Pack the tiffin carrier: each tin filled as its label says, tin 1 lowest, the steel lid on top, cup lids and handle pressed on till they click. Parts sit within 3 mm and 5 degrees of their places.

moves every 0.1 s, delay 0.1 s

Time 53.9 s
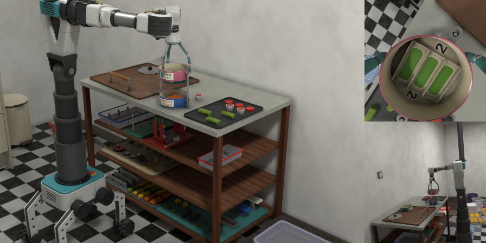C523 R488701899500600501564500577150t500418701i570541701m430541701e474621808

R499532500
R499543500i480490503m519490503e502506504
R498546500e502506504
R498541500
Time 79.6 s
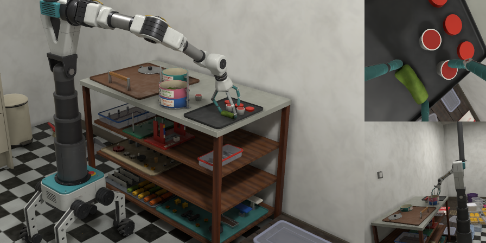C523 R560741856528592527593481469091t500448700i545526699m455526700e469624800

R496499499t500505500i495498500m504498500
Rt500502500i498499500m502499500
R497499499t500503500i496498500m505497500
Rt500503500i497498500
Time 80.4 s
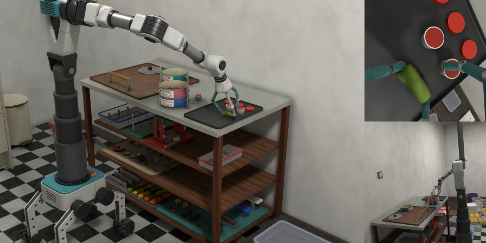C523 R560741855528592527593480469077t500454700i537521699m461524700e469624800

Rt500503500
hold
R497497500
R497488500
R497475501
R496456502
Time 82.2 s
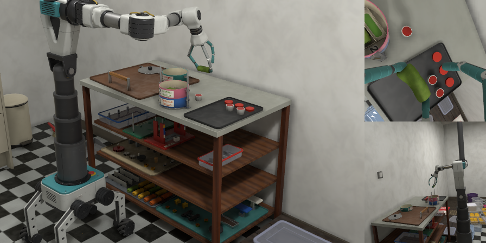C523 R526688885527592529595480476076t500455700i537521699m461524700e458618787

R441485552500497500500
R443493550501497501500
R447501546
R460510534
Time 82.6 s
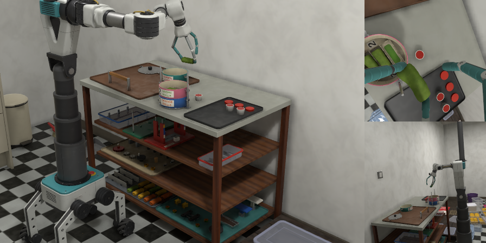C523 R506684903526592530596480479076t500455700i537521699m461524700e464618794

R473515522500499500500
R487512510500499500500
R494506504
hold
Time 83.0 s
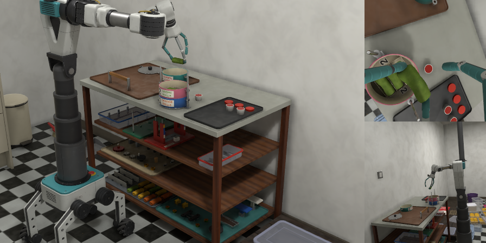C523 R498688910525592530596480480076t500455700i537521699m461524700e468619798

hold
hold
hold
hold
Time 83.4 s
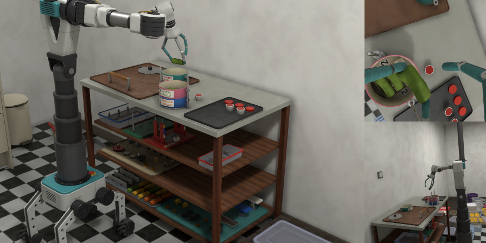C523 R498689910525592530596480480076t500455700i537521699m461524700e468619798

R499498499
hold
hold
hold
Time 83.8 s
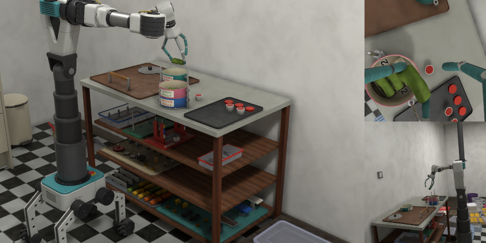C523 R498689910525592530596480480076t500455700i537521699m461524700e467619798

R498508500
R498519500
R498538499
R499552499
R499562499
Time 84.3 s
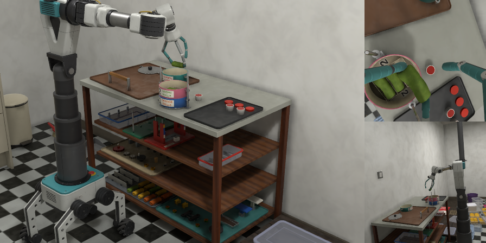C523 R498697910525592530596480480076t500455700i537521699m461524700e468621798

R498564500
R498555500
R497543500
R498530500
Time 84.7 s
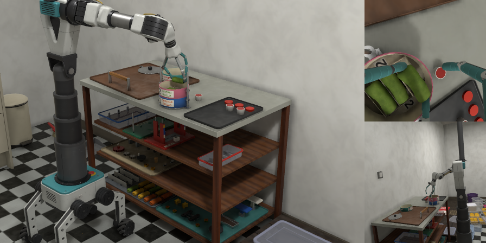C523 R498718910525592530596480480076t500455700i537521699m461524700e470624802

R498522500m502498500
R499512500t500499500i502502500m500499500
R499505501t500495500i506504500m496501500
Rt500492499i509505500m493502499
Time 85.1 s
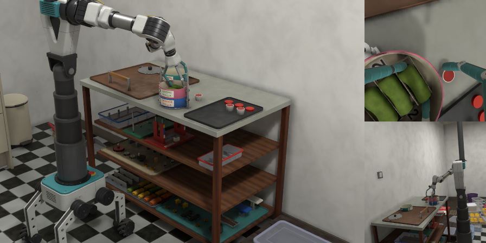C523 R498725910525592530596480480078t500454700i538522699m460524700e471626803

R499499501i508504500m494502499
Rt500496500m496502500
Rm497502500
hold
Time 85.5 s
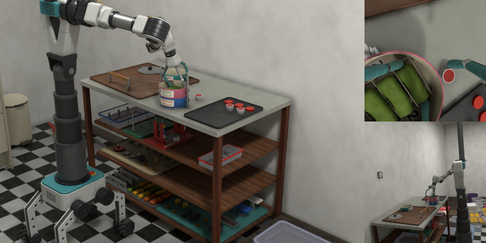C523 R498725910525592530596480480093t500447700i546526699m455526699e471626803

R499499501
Rm497502500
hold
R499499500m497503500
R499498500t500498500
R499489500
R498478500
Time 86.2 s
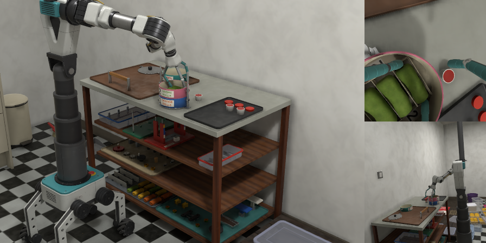C523 R498725910525592530596480480096t500446700i546526699m453528699e471626803

R498460503m499500500
R497448509t500501500m501499500
R496445527499499500500m502498500
R495452545498497501500t500497500i503502500m499501500
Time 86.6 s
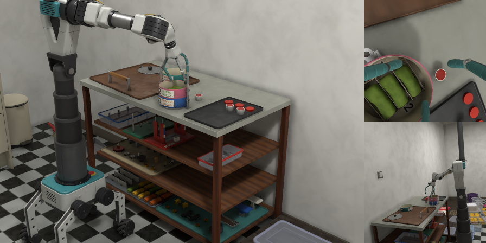C523 R498710913525592530596480480096t500446700i546526699m452528699e471624803

R494466563496491501500t500491500i508505500m493504500
R494479573493485502500t500486500i513508500m488507500e534507572
R493490578491480502500t500484500i515509500m485508500e532507582
R493496579490477502500t500483500i515509500m485509500e526506588
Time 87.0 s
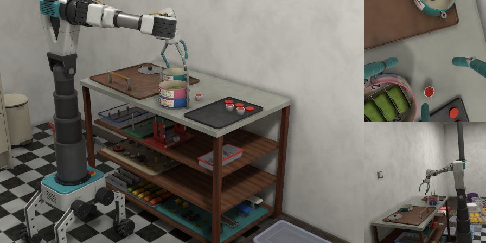C523 R496701936519594527598482496123t500432700i559534700m441534700e482626825

R492502579489475502500t500483500i515509500m485509500e519505590
R492507578488474503500t500483500i515509500m485509500e511504593
R492511578488474503500t500488500e504502596
R492514578488474503500
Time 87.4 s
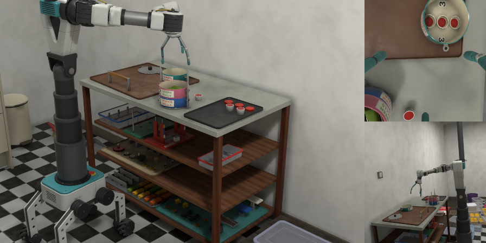C523 R493704962508598517595487528168t500410700i578545700m422545700e486628858

R493518577489474502500
R493521575490475502500
R493527569491477502500
R493531561492481501500
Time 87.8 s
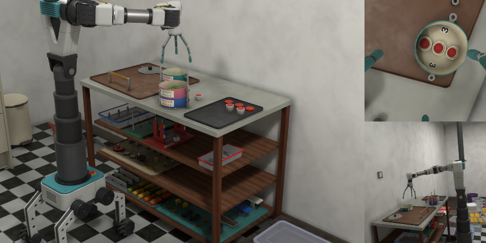C523 R490711987501600506583496556170t500408700i579546700m421546700e479630892

R495530543494486501500
R497525526497491500500
R499515510
hold
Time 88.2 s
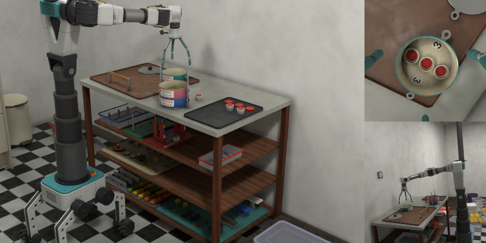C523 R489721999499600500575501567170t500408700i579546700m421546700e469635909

hold
R499500499500500499500
R499499500
hold
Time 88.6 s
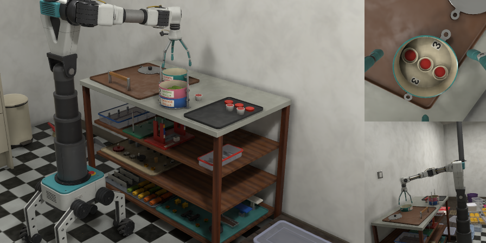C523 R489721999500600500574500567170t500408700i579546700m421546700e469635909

hold
R499509500e496502504
R499520500
R498533500
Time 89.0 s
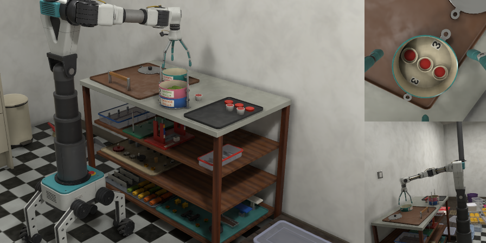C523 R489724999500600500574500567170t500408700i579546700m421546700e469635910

R498539500
R498536500
R498529499
R499516499
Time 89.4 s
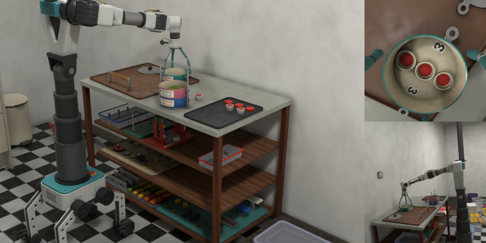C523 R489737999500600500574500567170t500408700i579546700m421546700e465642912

hold
R499500500
Rt500502500i498499500m502498500
R498499500t500508500i493496500m507496500
Rt500511500i490494500m510494500
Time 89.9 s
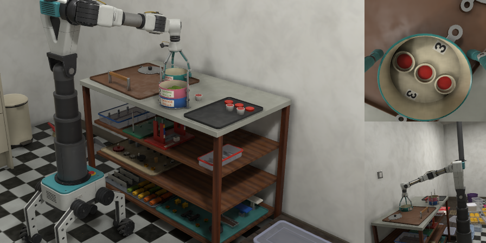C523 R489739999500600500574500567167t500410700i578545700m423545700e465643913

Rt500511500i491494500m510495500
Rt500500501i499499501m501499501
Rt500505502i492495503m509494503
Rt500511503i483490504m517489504
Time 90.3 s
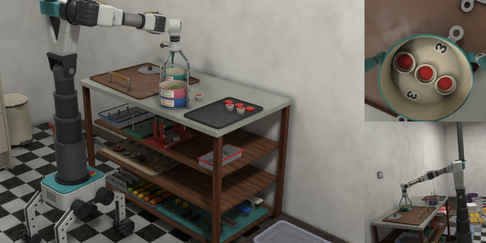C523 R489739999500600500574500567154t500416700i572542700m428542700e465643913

Rt500515502i480489503m520488503
hold
hold
Rm520488503
Ri481488503
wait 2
R499489499
R498477497
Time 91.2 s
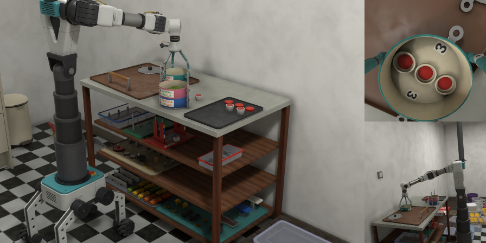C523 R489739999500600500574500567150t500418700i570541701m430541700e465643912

R498458491500499500500e516478486
R498444482e524471474
R499436469500498500500e530467461
R498437457500498501500e532469451
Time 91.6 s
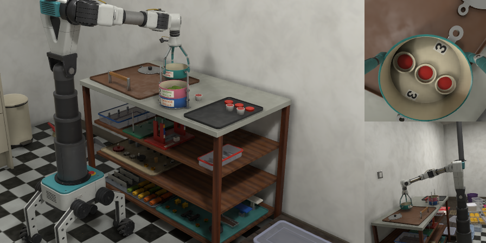C523 R489725996501600500574499567150t500418700i570541701m430541700e473635904

R498442447500497501500
R498447441499497501500
R497453437499497500500
R497457434499497500500i480490503m520489503
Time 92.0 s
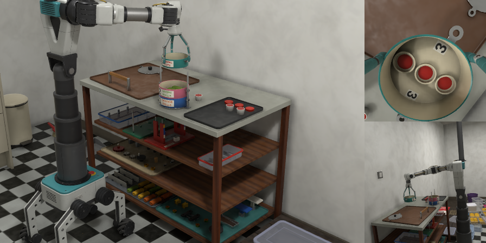C523 R489706978500600501572499570150t500418700i570541701m430541700e483626883

R497462431499497500500
R498465429499497501500
R498468428499497501500e504486430
R498471427499497501500e500486430
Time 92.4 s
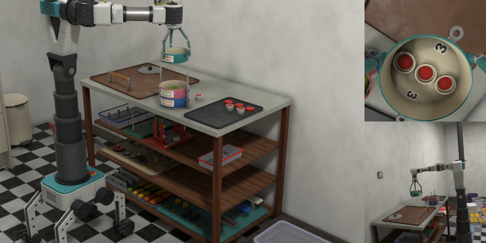C523 R489694955501600501569499572150t500419700i570542701m430541700e487621859

R497474426499497501500
R497479425499497501500
R497480425499497500500
R498484425499497500500
